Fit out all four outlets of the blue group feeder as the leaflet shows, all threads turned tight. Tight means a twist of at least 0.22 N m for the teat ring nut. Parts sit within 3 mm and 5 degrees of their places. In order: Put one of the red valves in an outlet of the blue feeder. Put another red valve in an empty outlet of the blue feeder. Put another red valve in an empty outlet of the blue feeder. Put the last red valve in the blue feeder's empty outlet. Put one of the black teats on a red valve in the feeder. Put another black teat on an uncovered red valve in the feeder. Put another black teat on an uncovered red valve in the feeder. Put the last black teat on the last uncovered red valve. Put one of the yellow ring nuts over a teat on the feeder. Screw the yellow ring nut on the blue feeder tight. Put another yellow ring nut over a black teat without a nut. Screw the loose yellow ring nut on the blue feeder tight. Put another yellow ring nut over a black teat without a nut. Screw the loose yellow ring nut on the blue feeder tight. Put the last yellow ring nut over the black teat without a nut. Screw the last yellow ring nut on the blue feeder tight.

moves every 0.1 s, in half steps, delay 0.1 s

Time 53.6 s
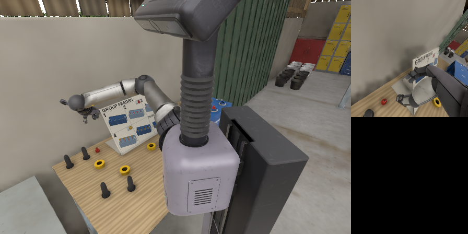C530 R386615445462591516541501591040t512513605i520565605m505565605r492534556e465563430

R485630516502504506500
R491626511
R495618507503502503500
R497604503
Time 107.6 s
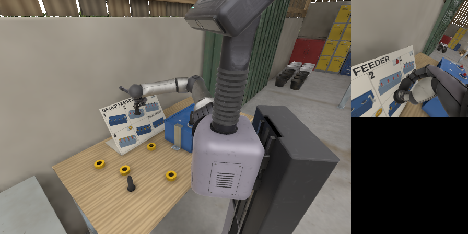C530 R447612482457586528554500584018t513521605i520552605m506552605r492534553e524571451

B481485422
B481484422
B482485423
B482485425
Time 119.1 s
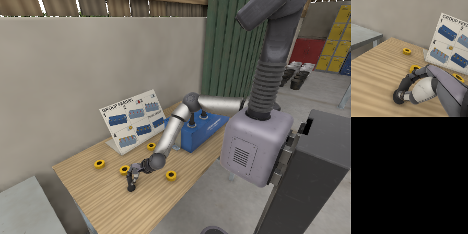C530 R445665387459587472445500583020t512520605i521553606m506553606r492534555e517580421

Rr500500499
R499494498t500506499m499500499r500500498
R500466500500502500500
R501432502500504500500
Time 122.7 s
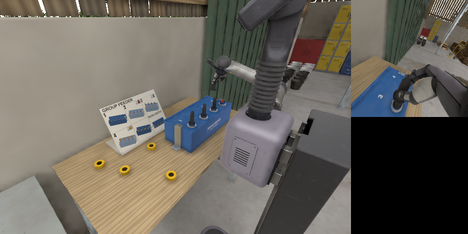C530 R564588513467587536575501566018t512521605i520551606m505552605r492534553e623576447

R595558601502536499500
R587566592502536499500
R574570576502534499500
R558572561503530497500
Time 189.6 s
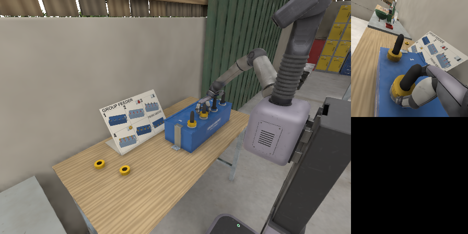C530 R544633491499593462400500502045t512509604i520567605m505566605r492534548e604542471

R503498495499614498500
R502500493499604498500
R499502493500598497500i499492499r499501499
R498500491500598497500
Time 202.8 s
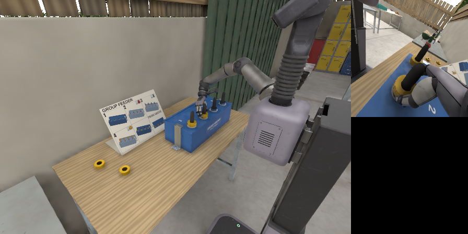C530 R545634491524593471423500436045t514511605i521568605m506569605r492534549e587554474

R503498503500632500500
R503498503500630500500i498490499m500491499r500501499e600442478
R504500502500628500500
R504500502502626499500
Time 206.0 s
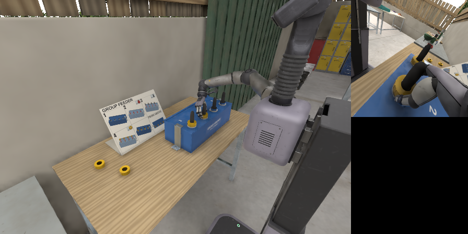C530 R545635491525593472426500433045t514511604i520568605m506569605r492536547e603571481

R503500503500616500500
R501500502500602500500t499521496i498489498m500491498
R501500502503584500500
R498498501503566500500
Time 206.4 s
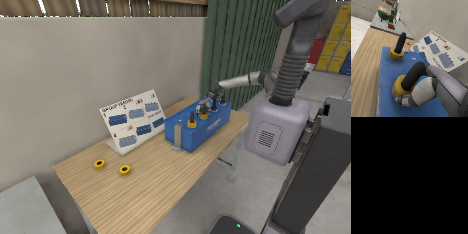C530 R545635491502592461400500496045t514510604i520568605m506569605r492536547e626570479

R498498501501542502500
hold
hold
hold
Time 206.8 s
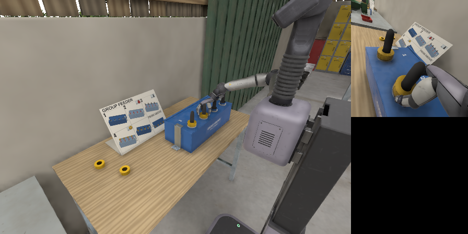C530 R545635491492592462402500521045t514510604i520568605m506568605r492536547e635571476

Rt498522496i499490499
R497500500500500500500
hold
hold
hold
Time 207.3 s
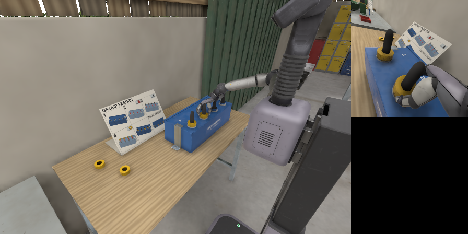C530 R545635491491592461402500522045t513510604i520568605m506568605r492536547e635571476

R498498501504500499500t499519497i499491499m500493499
R497498503504502499500t499508500i499496500m500497500
R497498503504504499500t500499500i500501500m500501500
Rt500499500i500502500m500502500
R497500500504480499500t500498500i500503500m500503500
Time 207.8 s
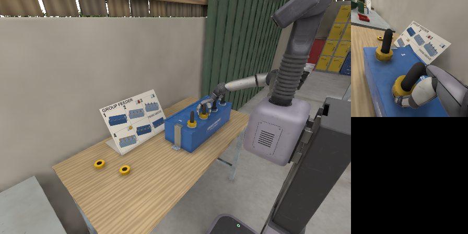C530 R545635491491592462403500524048t513508605i520568605m506569605r492536547e636571476

R496500498503454500500t499497500i500504500m500504500
R493500498502424499500t499495500i500505500m500504500r500499503
R492498497500402500500t499497500r500499504
R489498494500384503500m499502500r500499505
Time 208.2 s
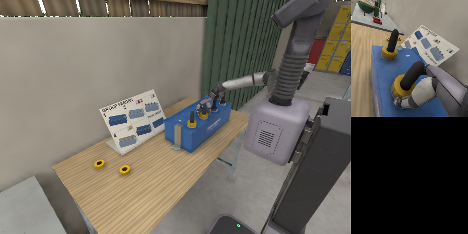C530 R545635492500593462400501502056t513504605i520573605m506573605r492535548e630570478

R489498491500372503500t500501500r500499505
R491498489500366503500i499500500r500499504
R494498490500364500500
R497496490500366500500
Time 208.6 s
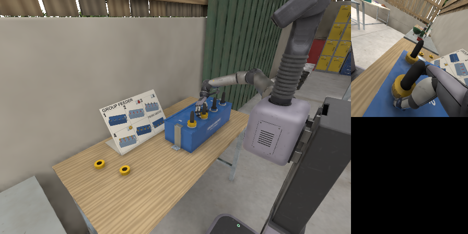C530 R544635491525593472426500433059t513504605i520575605m505575605r492534554e606571482

R501496489500366500500
R504496489500366500500
R505498490502364499500
R503498492502366499500
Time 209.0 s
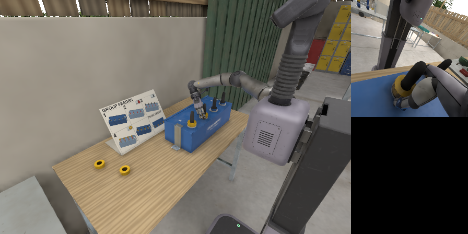C530 R544635490536593495489499401058t513504605i520575605m505575605r492534555e585573478

R503496492502370499500e470456481
R505496493500380500500e486444483
R506496495500392500500e494438484
R506498495500412500500e502448487
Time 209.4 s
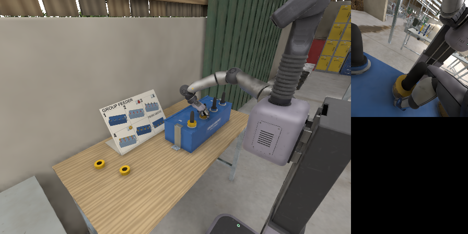C530 R544635490526593527572500430058t513504605i520575605m505575605r492534555e578566474

R505498496500430500500
R503498497500458500500
hold
R500498497
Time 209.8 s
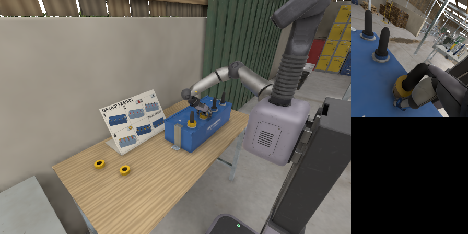C530 R545635490511593535595500470058t513504605i520575605m505575605r492534555e579559473

hold
R500498497500500500500
R500498497t500504500i500496500m500496500
R500498497500504500500t500505500i500495500m500495500
R500498497500506500500t500505500i500495500m500495500
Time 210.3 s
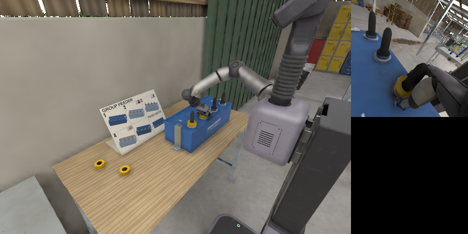C530 R545635490510593536596500472054t513506605i520573605m505573605r492534555e579558473

R499498498500508500500t500504500i500495500m500495500
R499498498500512500500t499500500i500495500m500495500
R497498497500528500500t500501500i500499500m500499500
R496500498500546500500t501509500i500497500m500497500r500500499
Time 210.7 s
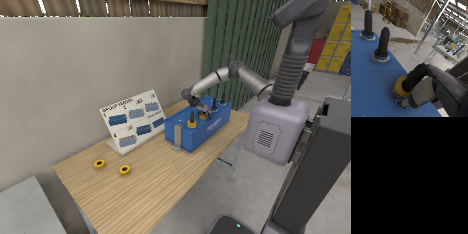C530 R545635490512593535595500467048t512508605i520569605m505569605r492534555e579559473

R493500498500564500500t502517498i500494499m500493498r500500498
R494498500500576500500t502521497i499490499m500490498r500500497
R496498498500574500500
R496498498500562500500t501520497i499488499m500488498r500500498
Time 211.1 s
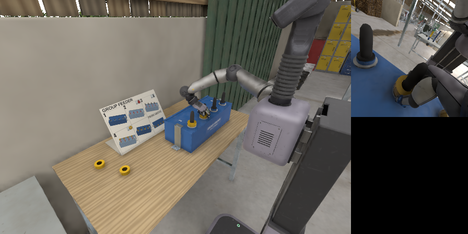C530 R545635490525593527574500432045t513511605i520569605m505569605r492534553e577563473

R496498498502540499500r500500498
Rr500500498
Rt501520496r500500498
hold
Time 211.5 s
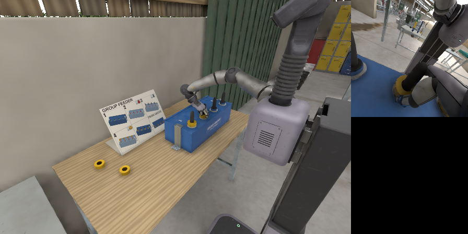C530 R545635490531593521556500417045t513511605i521568605m506569605r492534550e577566474

Rr500501498
R497498497500502500500t501522496i498488498m499487497
R497498497500516500500
R497498500500530500500t501523496i498487498r500501499
R497498500500538500500
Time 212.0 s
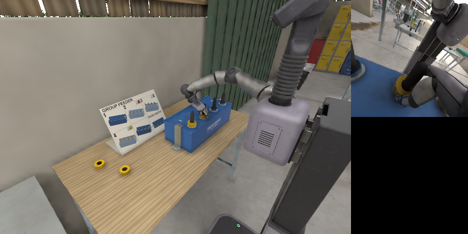C530 R545635490533593519551499414045t514511605i520568605m505569605r492535548e577567474

R497498500501536502500
R496498498501534502500
R496498498500530500500
R494498500500524500500t505523495r500501499
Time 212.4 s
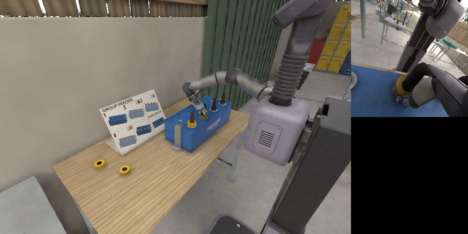C530 R545635490536593511531500405045t512511604i521568605m506569605r492536547e579568475

R496498498500518500500
R496498498500514500500
R496498498500512500500
R496498498500510500500
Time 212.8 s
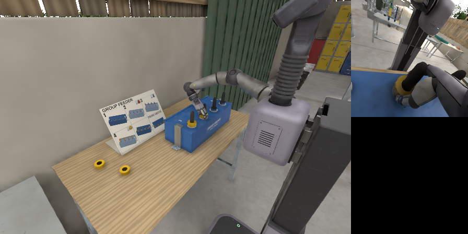C530 R545635490537593507520499402045t513511604i521568605m505569605r492536546e580569475

R496498498501510502500
R496498498501512502500
R499498498500500500500
hold
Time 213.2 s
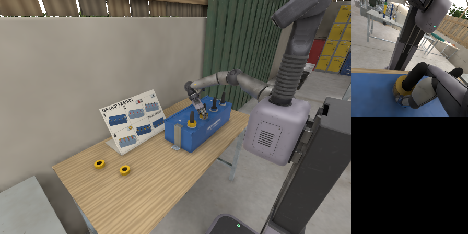C530 R545635490537593505514499401045t512511604i521568605m506569605r492536546e580570476

hold
hold
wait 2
R495498497503508500500
R492498497503516500500
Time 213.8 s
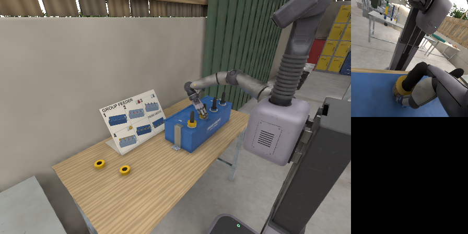C530 R545635490537593505516499401045t513511604i521568605m505569605r492536546e580570476

R492498497501516502500
Rt505523496i497487498
hold
hold
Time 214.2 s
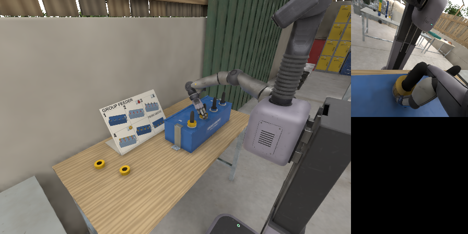C530 R545635490538593503509500400045t513511604i521568605m506569605r492536546e581570476

Rt503512499i498494500m499493499
R492496497t499500500i501500500m500500501
Rt500499500i500501500m500502500
R495494497503498500500t499498500i500502500m500503500
R499486498502484499500t499497500i499503500m500504500
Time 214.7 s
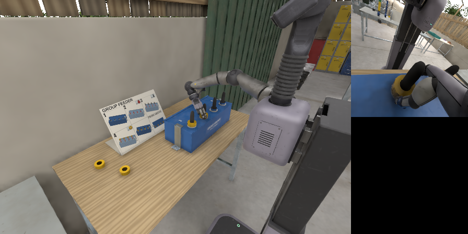C530 R544635490537593503508500400049t513508604i522570606m506570606r492536546e581570476

R502478496500466500500t500492500i499507500m500507500r500499502
R502464493500448500500t500486499i499516499m500514499r500499504
R502454493500434500500t500487499i499513499r500499504
R502448493500426500500t500492500r500499505
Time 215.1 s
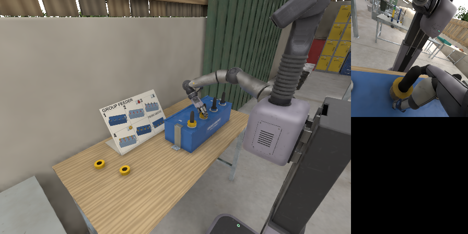C530 R544631490536593511530500405072t512497604i521582606m506582606r492535549e579567475

R502446493500424500500m499502500r500499504
R502444493502424499500r500499504e499434477
R503444495502424499500e497422469
R503444495502424499500e499414462
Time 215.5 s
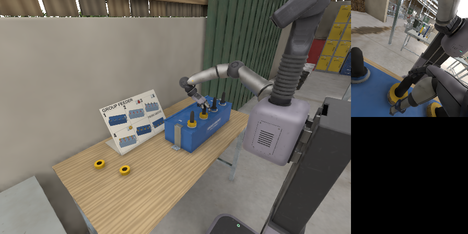C530 R544621490526593527570500429081t512492604i520586605m505586605r492534554e579558472

R505444496500424500500e508420464
R504450502500426500500e521434472
R502460509500430500500
R501478520502442499500
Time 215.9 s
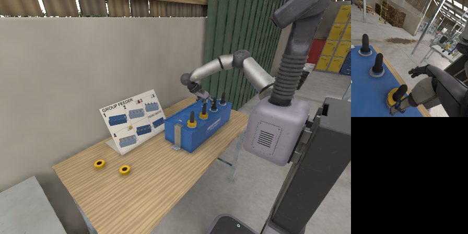C530 R544612491512593536595500468081t512492604i520586605m505586605r492534555e580544466

R498494525502454499500
R499502520500472500500
hold
hold
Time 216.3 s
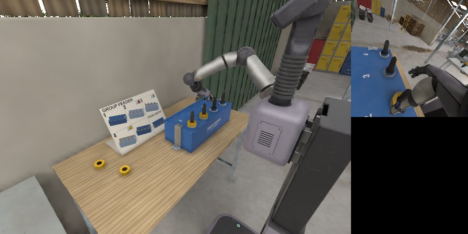C530 R543611495502593538600500494081t512492604i520586605m505586605r492534555e584540466

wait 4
R499498496
hold
hold
hold
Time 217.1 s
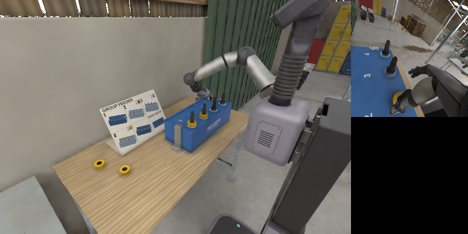C530 R543611495502593538600500494081t512492604i520586605m505586605r492534555e584540466

hold
B502501505
B505502515
B509503525
B513505535
